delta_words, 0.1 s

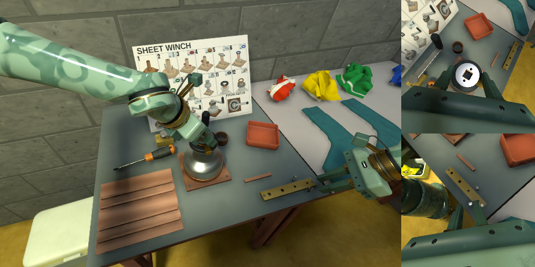R 327 456 258, -56 82 14, 24 1 97, 24. L 7 360 350, 46 82 35, 59 1 -80, 63. Base. Head 6 46. Camera 1296, 0 72 70, 100 0 0

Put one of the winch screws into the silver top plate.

R left 6 down 9 away 3 L left 7 up 10 near 4 tipaway 0 open 5 E501500
